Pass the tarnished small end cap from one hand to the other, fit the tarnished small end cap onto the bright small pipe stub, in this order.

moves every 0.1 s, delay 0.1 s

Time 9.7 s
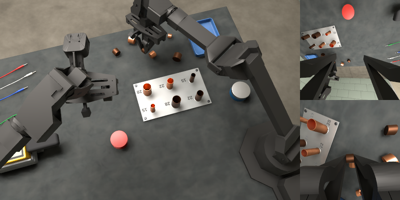C569 R495693369496596471428517567013 L465653317506595532400507498055

R503457478485517504500 L517478501518513497495
R504459477484517503500 L517477501518513496500
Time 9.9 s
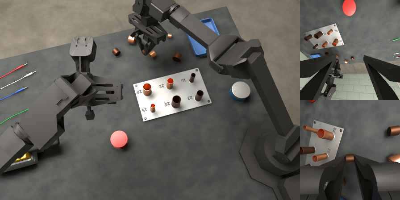C569 R495690366493593463435524572013 L467653318508592538400507505051

R504461477485517503500 L517477502518513496500
R505462478485518503500 L517477502519513496500
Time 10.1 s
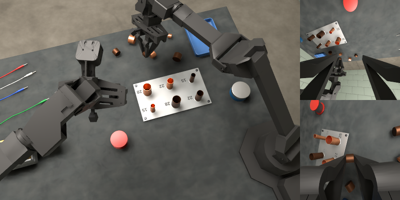C569 R496688362490589455442532575013 L470654318511589544401506512050

R505462478485518503500 L517477501519513497496
R504462478485518503500 L517477501519513497500
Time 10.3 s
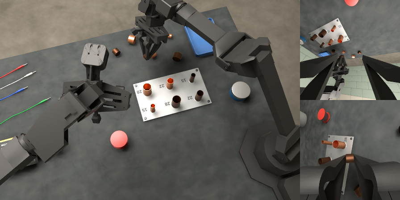C569 R497685358485583446452542577013 L474655319515584552402505521046

R503463479485518503500 L517477501518513497500
R503464479485518503500 L517476501518513496500
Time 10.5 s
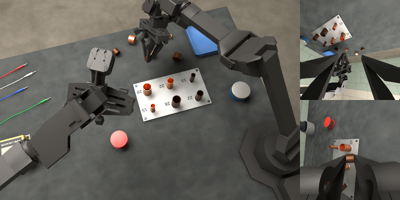C569 R498683355481579441458548577013 L476655320518581556404503526046

R503464479485518503500 L517477501518513496496
R504464478485518503500 L518479501518513497500
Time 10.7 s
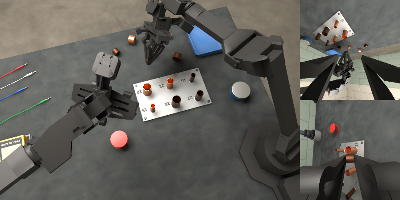C569 R498681351475571434467558575013 L480656321523576561406500534042

R504465478485519503500 L518483501517513498497
R504465479485519503500 L519486501517513498500
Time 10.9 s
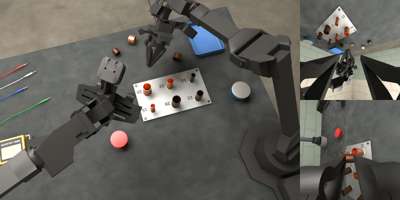C569 R499679349470566431473563572013 L482656321526572564408498539039

R504466479485519503500 L520489502516513498500
R503467479485518502500 L520491504516513498500
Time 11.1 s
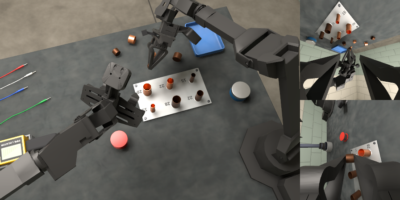C569 R499677345464560428481570568013 L485657322530568567411495545039

R503468479485518502500 L521494505515513499497
R504469480485518502500 L521498509514511499500
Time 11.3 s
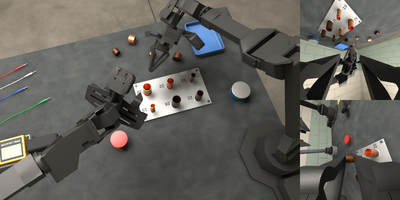C569 R500675342458553426488577563013 L488657322535562570414491550036

R504469480485519502500 L520502512511509499500
R504470481486518502500 L518504516508506499500
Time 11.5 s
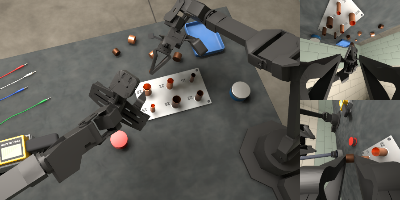C569 R501673339451546426494583556013 L491657324539557572417488554036

R504472483488516502500 L515502518506504498500
R503475487491512503500 L512497518
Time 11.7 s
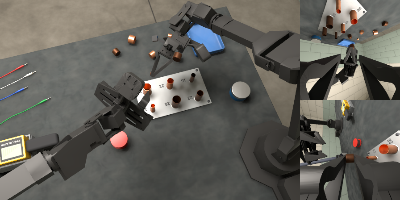C569 R501671336445540427500588548013 L494660326541555573419486557036

R502478491494509503500 L509495515
R501480495
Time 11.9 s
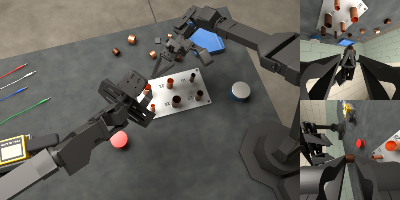C569 R502669334440535428503591541013 L496662328542554573419485557036

hold
R501483499 L502488504
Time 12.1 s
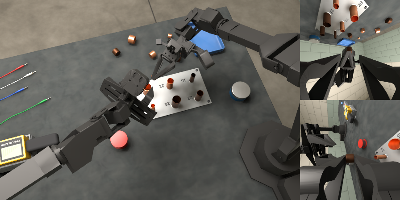C569 R502669333439533428504592540013 L496663329542554573419485557036

hold
hold
L502488504
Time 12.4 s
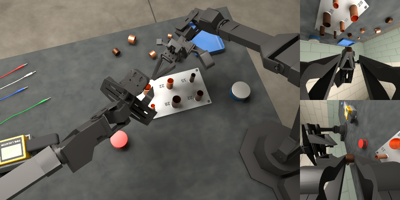C569 R502669333438533428504592539013 L496663329542554573419485557036

L503489505502501498497
L505491508501501499500
L507494510
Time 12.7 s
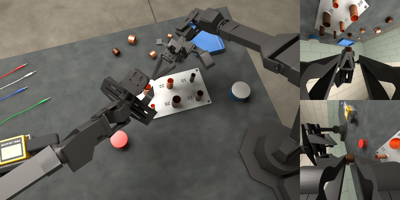C569 R502669333438533428504592539013 L496663330542554573420485558033

L508496513
L509499514501501498497
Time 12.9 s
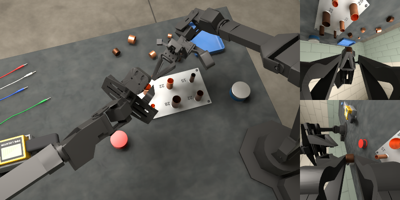C569 R502669333438533428504592539013 L497663331542554572420485558033

L509499515
L509498515
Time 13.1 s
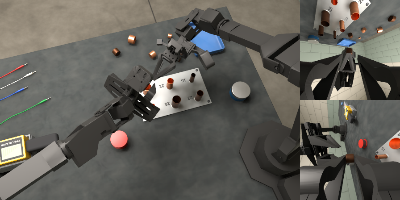C569 R502669333438533428504592539013 L499665333543555572420485559030

L508496513501500498500
L507495511
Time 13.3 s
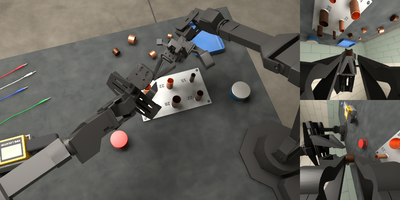C569 R502669333438533428504592539013 L500666334543555572421485559030

L505493509
L503492508
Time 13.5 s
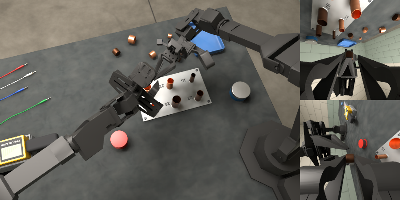C569 R502668333438533428504592539013 L501668336543555572421485559030

hold
hold
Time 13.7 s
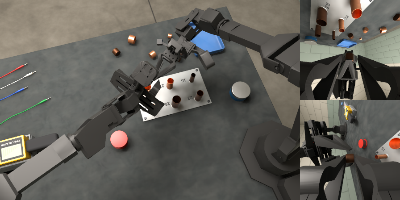C569 R502668333438533428504592539013 L502669337543555571421485559030

hold
hold
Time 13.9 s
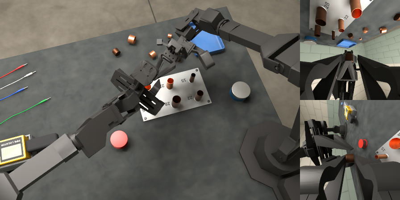C569 R502668333438533428504592539013 L501669337543555571421485559030

L501484501502500498500
L502480499502501497497
L502476498503501496500
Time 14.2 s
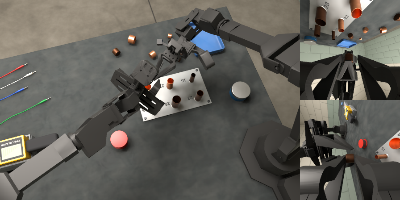C569 R502668333438533428504592539013 L502669337543555571421485559027

L503470497504501495500
L502465497505501494500
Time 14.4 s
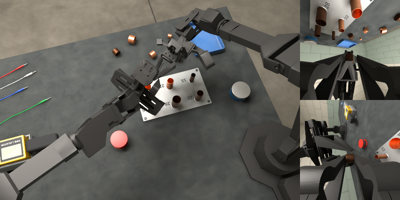C569 R502668333438533428504592539013 L502669337543555571421486559027

L501460496505501494473
L500459497
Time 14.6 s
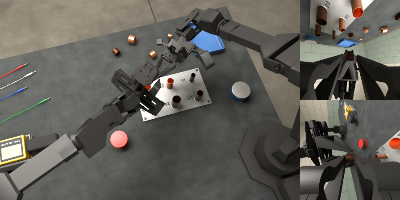C569 R502668333438533429504592539013 L502669337544555571421486559023

hold
L500458497
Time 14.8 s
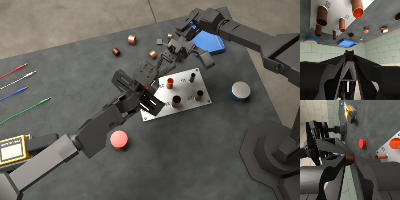C569 R502668333438533429504592539013 L502669337544555571421486560016

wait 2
R500485500503501503511
hold
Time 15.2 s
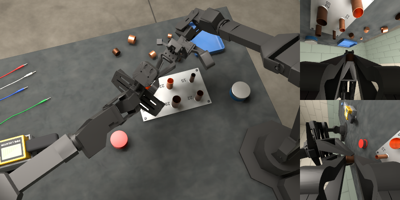C569 R502668333438533429504592539013 L502669337544555571421486560016

hold
hold
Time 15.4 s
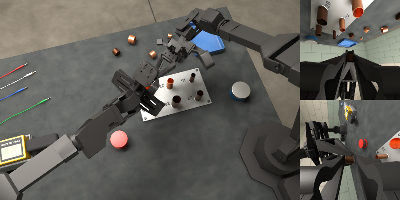C569 R502668333438533429504592539024 L502668337544554571421486560016

R502486502
R504488507502501502500
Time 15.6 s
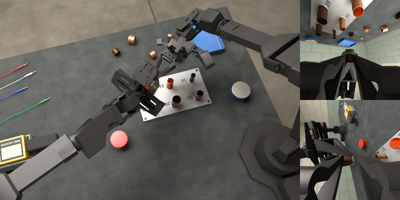C569 R502668333438533429504592539024 L502668337544554571421486560016

R508488513
R513485520502500501500
